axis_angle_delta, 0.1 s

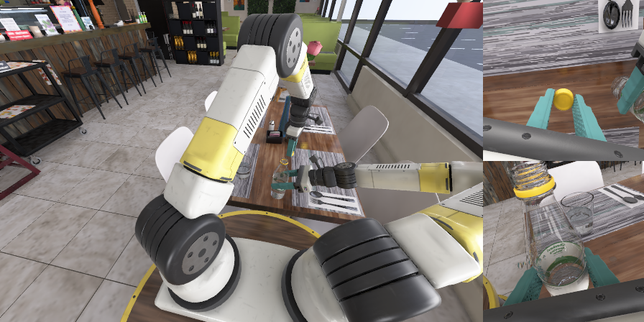R 492 -29 88, 17 87 -47, 98 -19 0, 59. L 636 -80 142, 1 0 -100, -94 34 -1, 30. Camera -53 15 660, 74 15 -66, 20 -98 0

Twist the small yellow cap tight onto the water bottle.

right position: 0.0 -0.1 -0.1; rotation: -0.76 -0.28 -0.59 0.2; gripper: 5.6
left position: -0.7 0.2 4.7; rotation: -0.01 0.10 1.00 5.5; gripper: 0.0
